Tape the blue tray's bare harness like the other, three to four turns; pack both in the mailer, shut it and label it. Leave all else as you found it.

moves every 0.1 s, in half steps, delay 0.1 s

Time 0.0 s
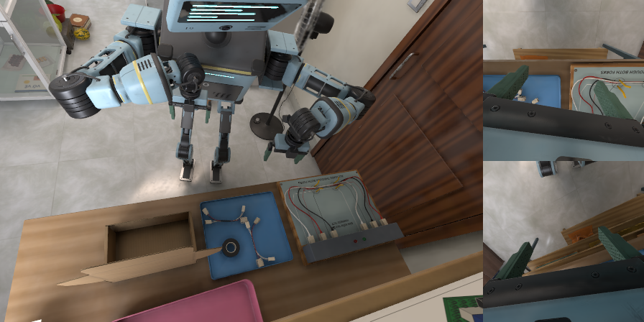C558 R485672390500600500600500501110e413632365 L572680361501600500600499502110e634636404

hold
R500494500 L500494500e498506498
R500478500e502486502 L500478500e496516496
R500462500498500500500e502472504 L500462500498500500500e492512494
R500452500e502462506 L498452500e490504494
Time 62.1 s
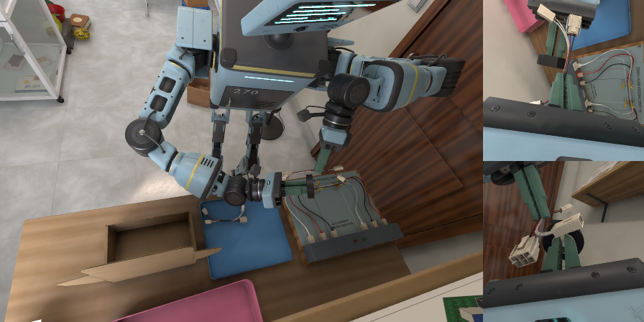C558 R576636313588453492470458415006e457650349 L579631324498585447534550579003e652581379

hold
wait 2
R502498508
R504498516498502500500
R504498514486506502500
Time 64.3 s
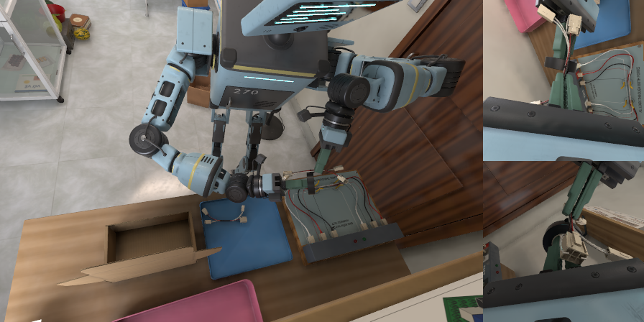C558 R577637317588453492453414480006e458659352 L579631324498585447534550579003e652581379

hold
hold
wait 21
R502502502512494500500
R504506506526488497500
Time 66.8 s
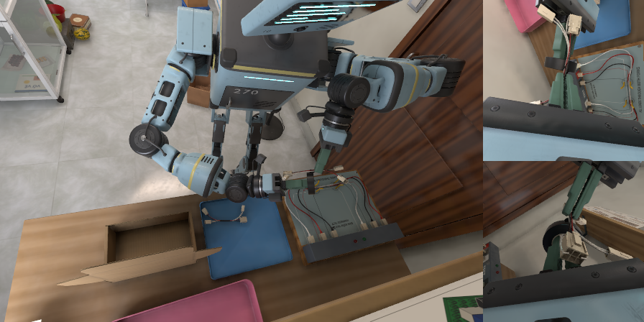C558 R577637317588453492453415477006e458659352 L579631324498585447534550579003e652581379

R506508510540480497500
R506510516552472495500
R506508518558468495500
R504506520562468495500
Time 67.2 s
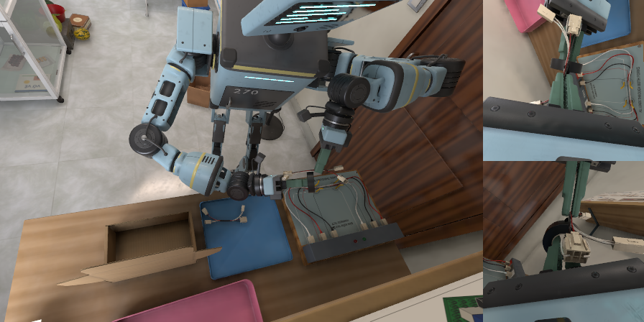C558 R579639320588453492459432440006e458658352 L579631324498585447534550579003e652581379

R503502522562468495500
R503502524560468495500
R503498522560468493500
R501496522560468495500
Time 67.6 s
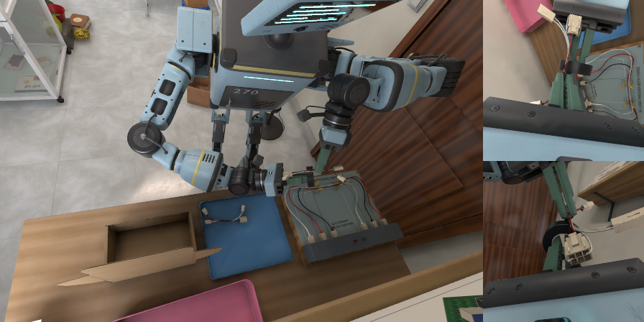C558 R579639324588453492475469408006e457655351 L579631324498585447534550579003e652581379

R496492520560468495500
R496490520562468495500
R496490520562468495500
R494488518560468495500
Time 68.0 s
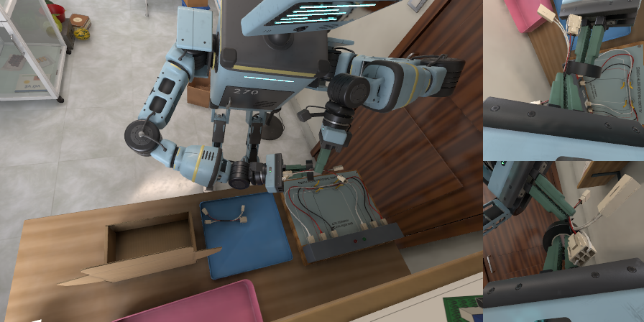C558 R578638329588454492499515401006e455652350 L578631324498585447534550579003e652581379

R492484514560468493500
R492484514560468495500
R492482514558470495500
R490480514552474495500
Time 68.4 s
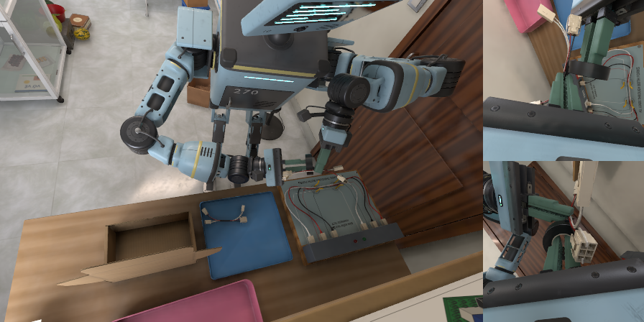C558 R577634332588453492522555419006e453648350 L578631324498585447534550579003e652581379

R487474522534482497500e482480502
R483464530e476482505
R479460530486506500500
R477460527470516503500
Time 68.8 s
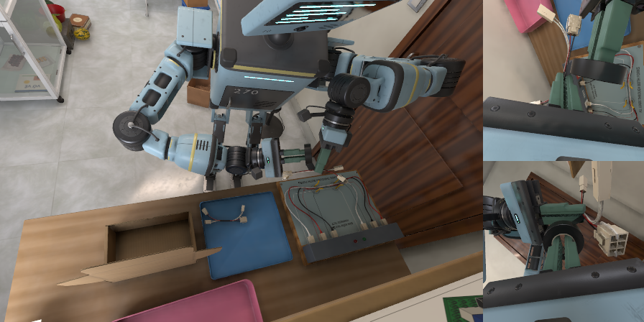C558 R573627337588454492527563427006e448645351 L579631324498585447534550579003e652582379

R474456513466518503500
R476456499472514501500
R480460488482508500500
R484468484490504500500
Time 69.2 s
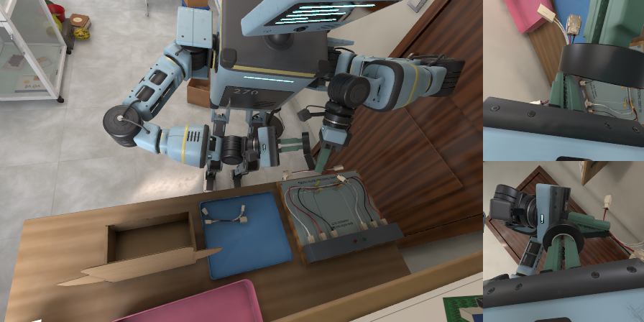C558 R568618338588453492518548414006e443642353 L578631324498585447534550579003e652582379

R490480488
hold
hold
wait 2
R489488454500500500494e498468496
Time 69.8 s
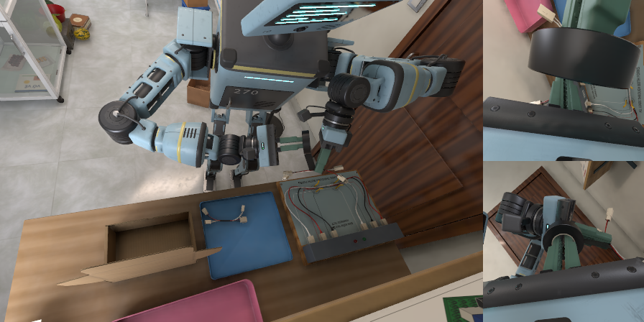C558 R567616336588453492517546413006e442640353 L579631324498585447534550579003e652582379

R480478408e502442490
R485492388502500500500
R499522388
R516548402504498500500
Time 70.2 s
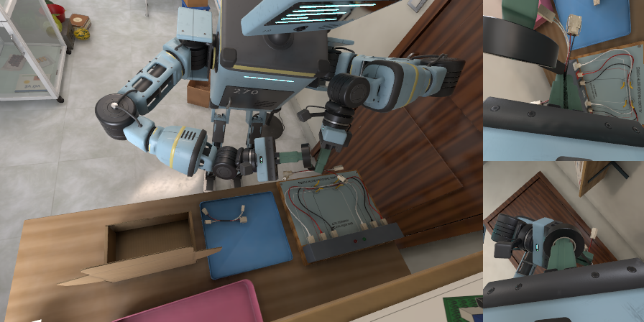C558 R565614317588453492517547413000e446631349 L578631324498585447534550579003e652581379

R530570419504498500500
R543588445506500500500
R549598473506500500500
R552598509
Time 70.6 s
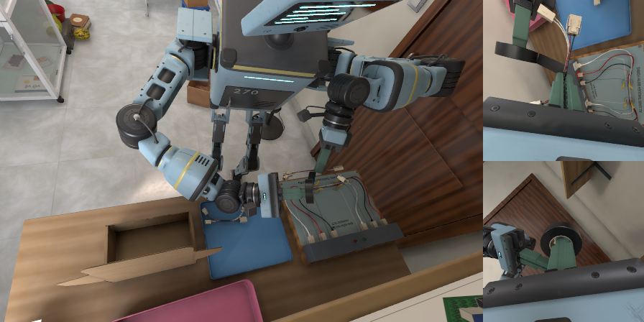C558 R572630303588454493519550415000e460638345 L579631324498585447534550579003e652581379

R551590541504500498500
R544572569504500500500
R536550591504498500500
R522522606504498500500e484540516
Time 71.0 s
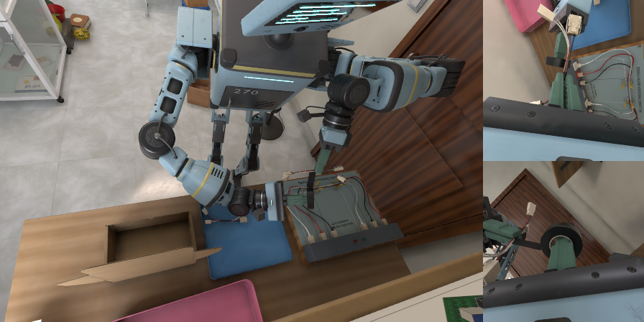C558 R582648313588453492520552417000e466651347 L579631324498585447534550579003e652581379

R509498612504498500500
R490466606502498500500
R476442595502496500500
R464420569502496500500
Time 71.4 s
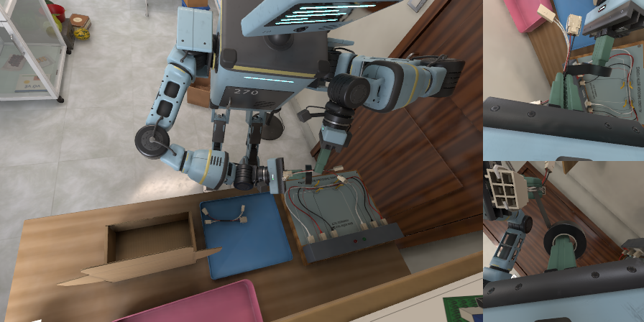C558 R583645336588453491521554419000e457657351 L579631324498585447534550579003e652582379

R455408545504496500500
R450402511e446456507
R448404479502498498500e450436501
R451418447504498498500e458424497
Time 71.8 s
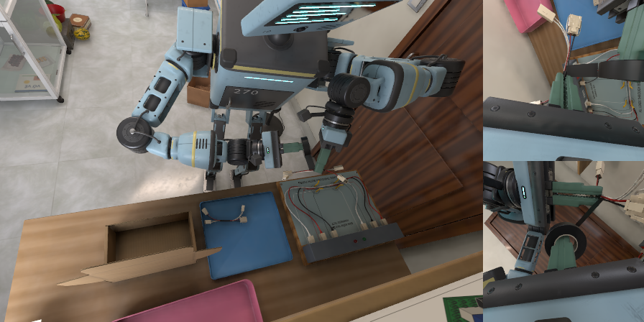C558 R573625342588454492522556420000e446649353 L578631324498585447534550579003e652581379

R458436421504498500500
R470460401504498500500
R481484388504498498500
R499516388504498498500
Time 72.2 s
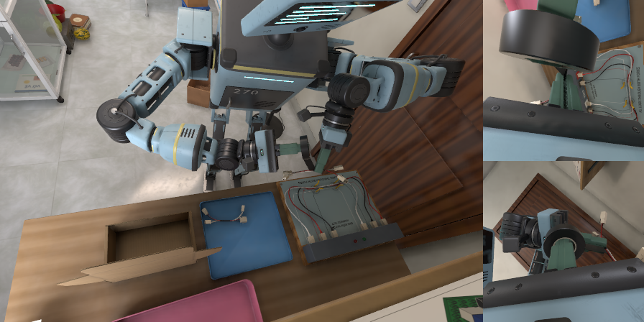C558 R565613325588453492524558422000e443634351 L578631324498585447534550579003e652582379

R514542396504498500500
R528568415506498500500
R539586439506500500500
R547598471506500500500
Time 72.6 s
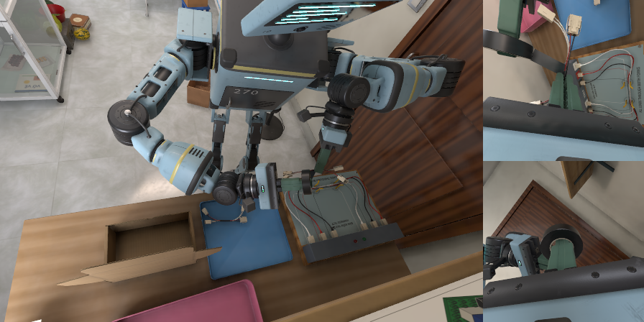C558 R569624305588453493526560425000e456636346 L579631324498585447534550579003e652582379

R552598501
R553590537504500500500
R548576565504498500500
R536556589504498500500
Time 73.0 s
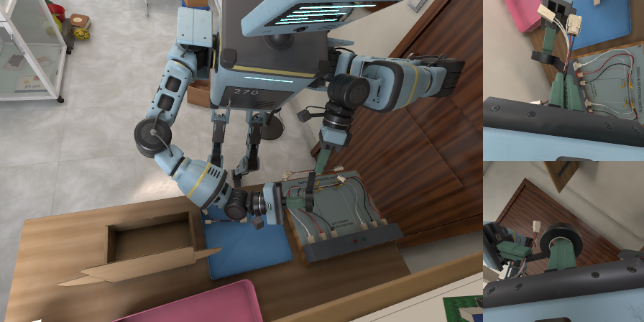C558 R580644308588453492527563427000e466649346 L579631324498585447534550579003e652582379

R524530605504498500500e488546520
R509500612504498500500e472536521
R496472608504498500500e463528523
R480446594504498500500
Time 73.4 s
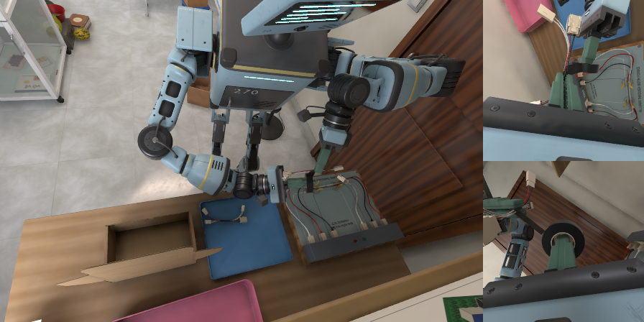C558 R584648330588453492528565429000e460658351 L579631324498585447534550579003e652582379

R466422577
R455412547502496500500
R450402519
R450404483502496500500
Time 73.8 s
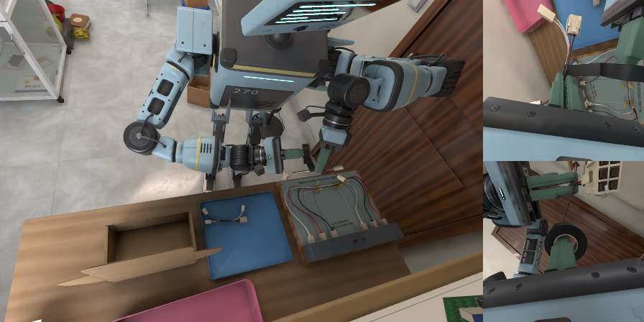C558 R576631343588454492529567431000e449656354 L578631324498585447534550579003e652581379

R451414453504498498500
R458432425
R466452405
R480482392
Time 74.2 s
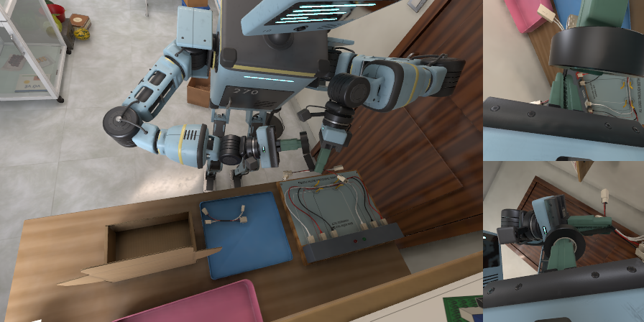C558 R566615331588453492530568433000e442640353 L578631324498585447534550579003e652581379

R493510386
R512540394502500500500
R526562411
R539584437
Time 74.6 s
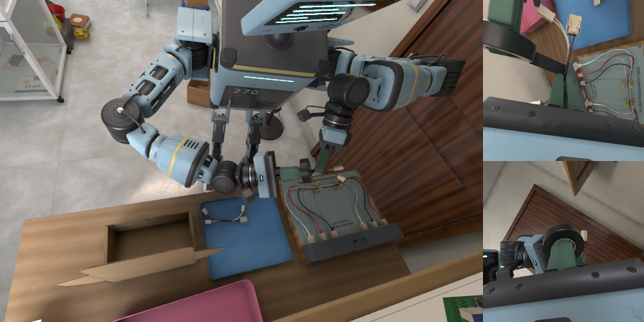C558 R566619309588453493530568433000e451635347 L579631324498585447534550579003e652581379

R547596463
R550598497
R553594529
R547580561
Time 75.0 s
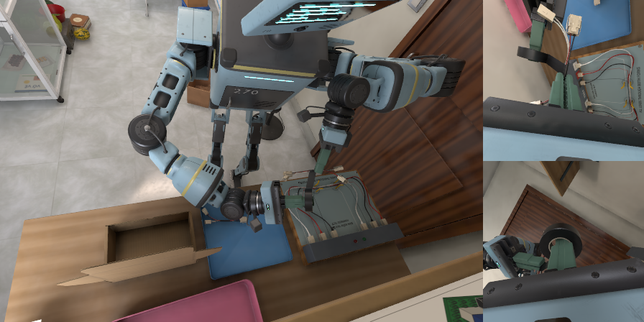C558 R576639304588453493531568433000e464646346 L579631324498585447534550579003e652581379

R540560585
R526532601
R515508612e475540523
R496476608e463528523
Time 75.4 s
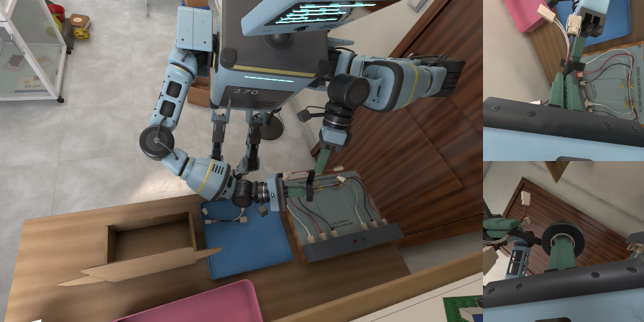C558 R584650323588453492530568433000e463658350 L579631324498585447534550579003e652581379

R482450600e455524525
R468426579498498500500e451512525
R457412555e450498519
R451402523e450474509
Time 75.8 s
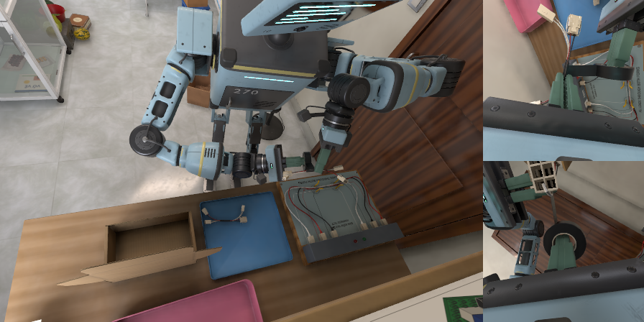C558 R579637342588453492530568433000e452661355 L579631324498585447534550579003e652581379

R448406491
R451410457
R454424429500500500500
R460440407
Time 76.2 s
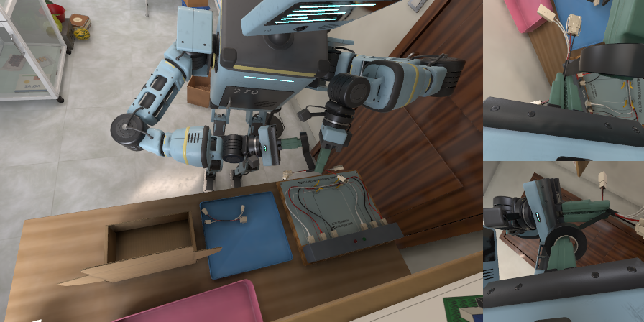C558 R568618337588454492530568433000e443647354 L578631324498585447534550579003e652581379

R464450395
R458438409
R450418433
R449410457
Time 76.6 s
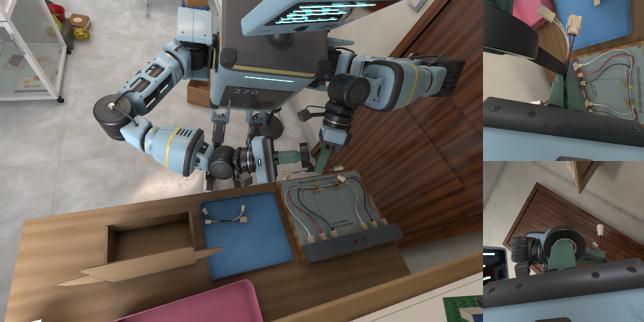C558 R560604318588454493530568433000e439628353 L579631324497585447534551579003e652581379

R453420473500502500530
R470446485 L502504500500500498500
R488478492
R496494498502500498500
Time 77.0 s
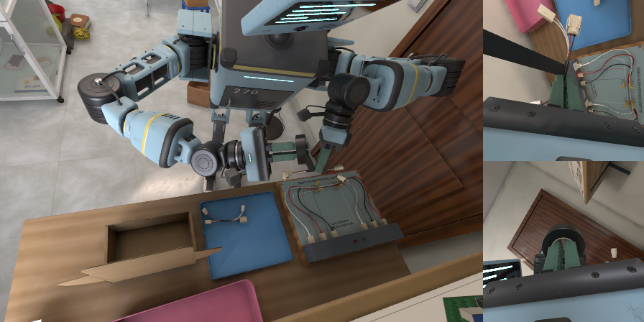C558 R552591313588454492529568433006e436620355 L578631324498584447534551579003e652581379

R498496500
L502502502
hold
hold
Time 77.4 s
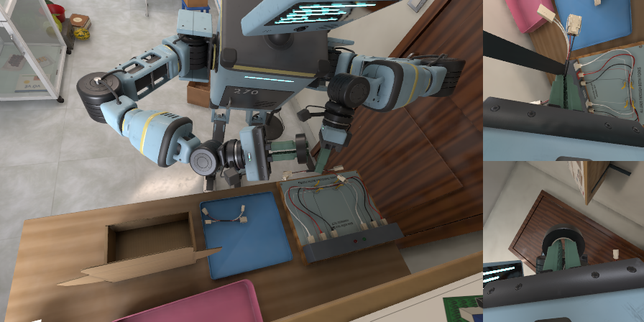C558 R551590312588453492530568433007e436620355 L578631324497584446534551579003e652581379

hold
hold
hold
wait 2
R496510496506508502500 L500514498504504500500
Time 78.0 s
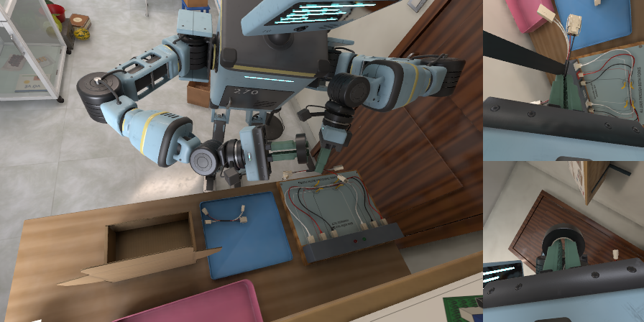C558 R551590312588453492530568433007e436620355 L578630324497584446534551579003e652581379

R494522494512516504500 L500524498506506500500
R494524494512518504500 L500524498506506498500
R496518498510514504500 L500520498506506498500
R496514498510512502500 L500518498506506500500
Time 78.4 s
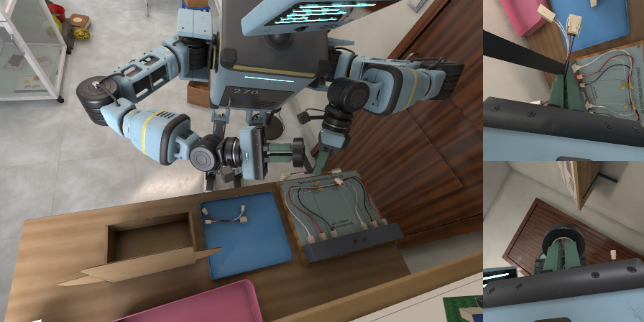C558 R551594311588457480521573435006e433627357 L578634323496586449538549579003e652584378

R496516498510512502500 L500518498506506500500
R496516500508510502500e498540506 L500518498506504498500
R494512500506510502500 L500518498504504498500
R494514500508512502500e490494506 L500518498504506498500
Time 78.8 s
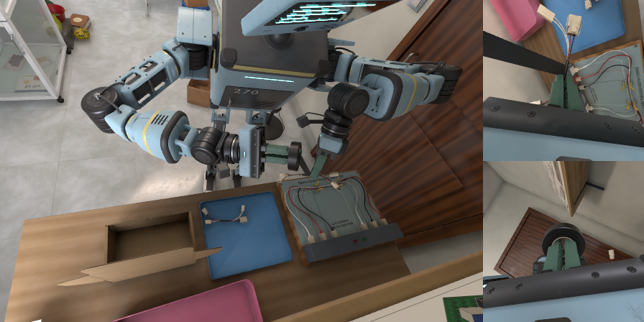C558 R550598311586460469515578439006e432635358 L578637323494588453541546579003e652586377

R496522500512516504500e486458506 L500524498506508500500
R496530496518522506500e484428506 L500532496508510500500
R492534492520526506500e490426506 L500534494510510498500
R490540490522528505500 L500536494510512498500
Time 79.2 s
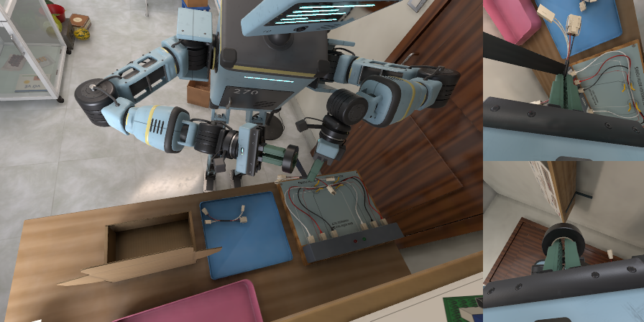C558 R549603311582467454504584446007e430624359 L577642322491590457546542578003e653589375

R486548490528534507500 L496546494514516500500
R484564488538544511500 L496562494518520500500
R484570488542550513500 L496566492518522498500
R482574490542550513500e551452473 L496568490518522498500e489534478
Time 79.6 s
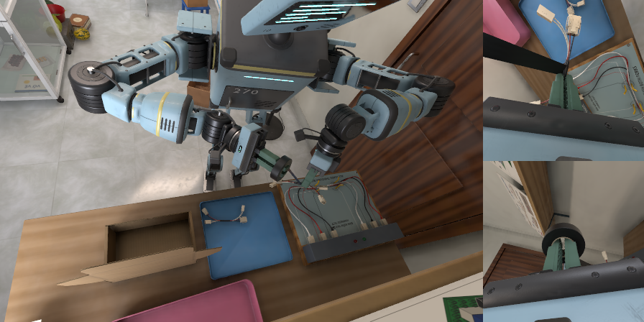C558 R546615308567486427485594468007e434612357 L576652321486594468556534576003e652596371

R480574490542550513500 L494568490518522498500
R478572493544550513500 L494568492518524498500
R480574494544550513500 L494570492518524500500
R480578494542548511500 L494574492520524500500
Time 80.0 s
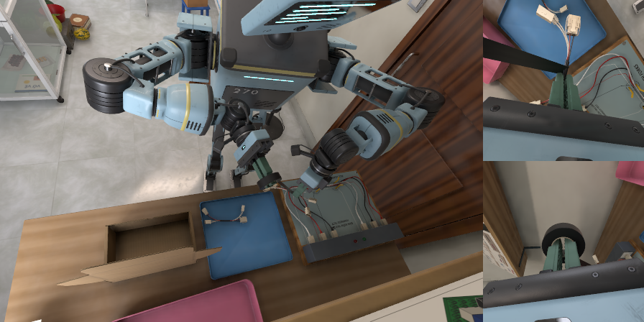C558 R542631307536518409471595507006e448606350 L575666319483597483568524569003e649605366

R482594496536544505500e565518468 L494586490522528497500
R484608498530538501500e557538473 L490596486526534497500e457560467
R492618502528534499500e559552475 L490600488528534497500
R500614504526534497500 L490592488524532499500
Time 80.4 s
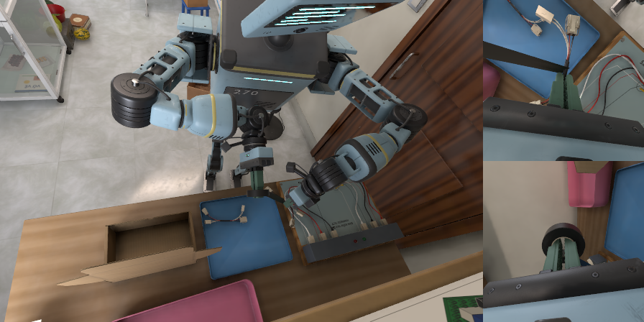C558 R539652307507543410474588540006e462613344 L573684316482598504582512556003e641617359

R510622510526532499500 L494598496524532499500
R514618512524530499500 L496590498524532499500
R514602512522528499500e556562493 L496578498522528499500
R512588510520524500500e548552497 L496568498518524498500
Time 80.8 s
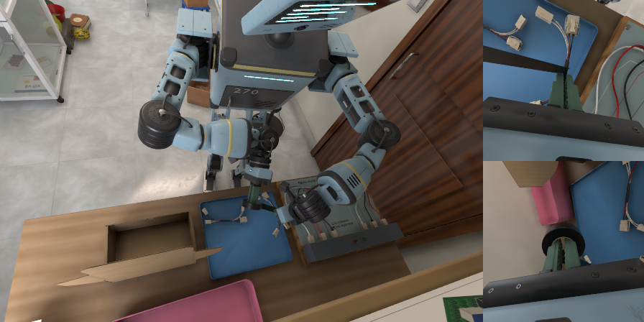C558 R541678309487559420487579560006e475629341 L572704316486596526593503537003e628632355

R510562508514516500500e534538499 L498548500512518498500
R508542506508510500500 L500532500508512500500
R504520502504506500500 L500516500504506500500
R502508500
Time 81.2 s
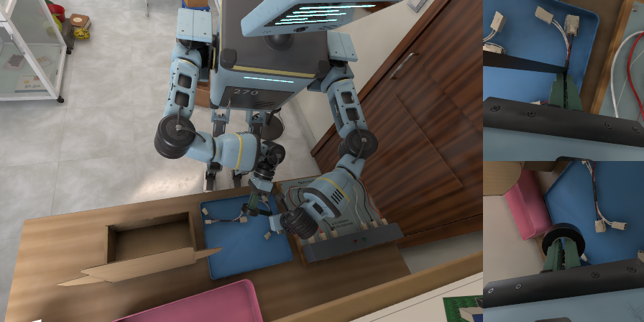C558 R543690310478566428495573568006e480635341 L572714316490593536597500525003e620638354

hold
hold
hold
L500502498
L500506498
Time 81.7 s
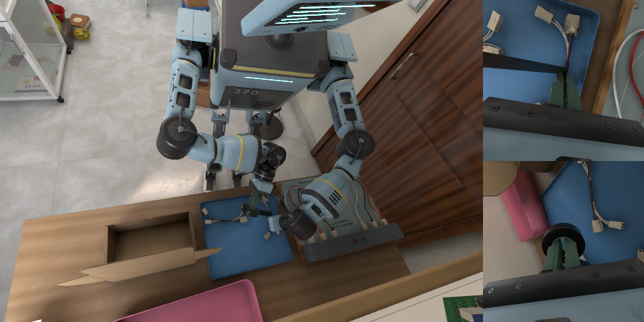C558 R543690310477566428495573569006e481635341 L572715316491593536597500525003e620638354

L500510500
L500510500
L500510500
L500500500
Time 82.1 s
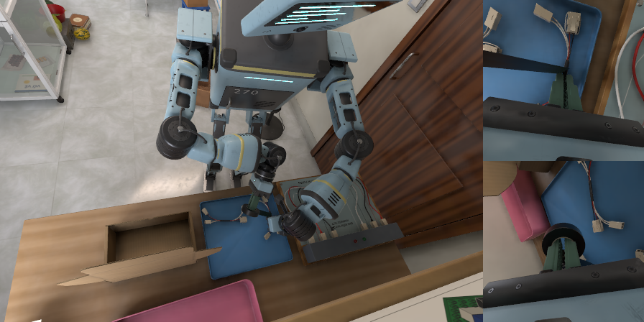C558 R543690310477566428495573568006e481635341 L572716316491593536597500525003e619639354

hold
hold
hold
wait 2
L500500500500500500515
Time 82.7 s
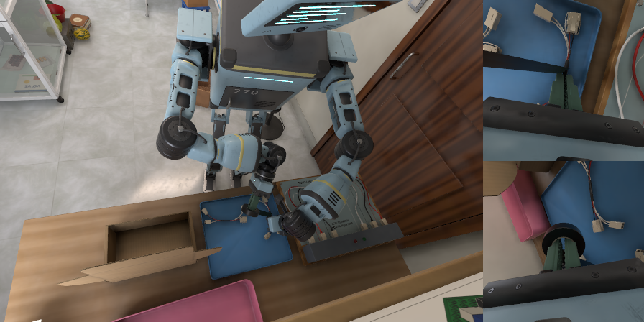C558 R543690310477566428495573568006e481635341 L572716316491593536597500525003e619639354

L500496500
L500480500
L500464500500496502500
L498464502502482504500
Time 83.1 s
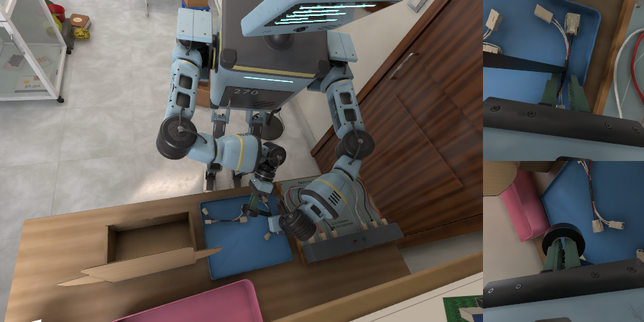C558 R543690310477566428495573568006e481635341 L571713315491593536597500525018e621637354

L494474504504466504500
L492484504504454506500
L490490504504446508500
L490494506504442508500
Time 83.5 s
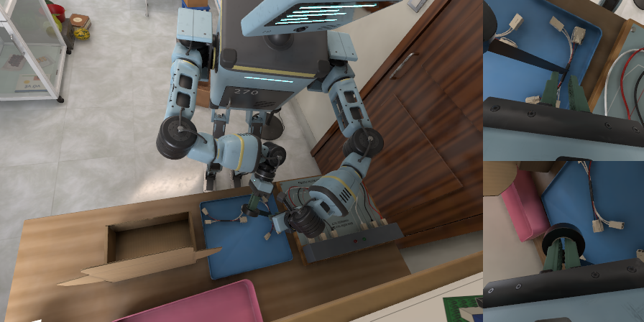C558 R543690310478566428495573568006e481635341 L570708316478591534586502551018e630636356

L490494504504440508500
L490494502504440510500
L492494502504440510500e552492519
L492494502506442508500
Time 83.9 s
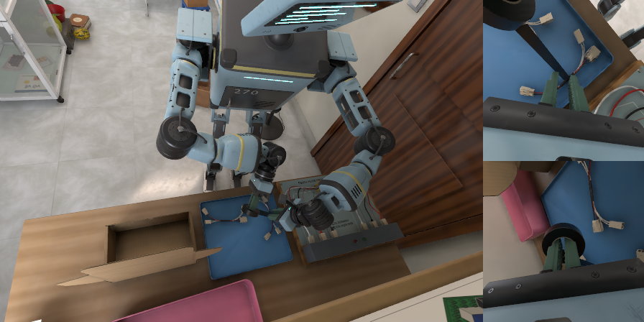C558 R543690310478566428495573568006e481635341 L568706317459589522555505583018e641635360

L494494502506442508500
L494494500504440508500
L494494500504440508500
L496494500504442508500
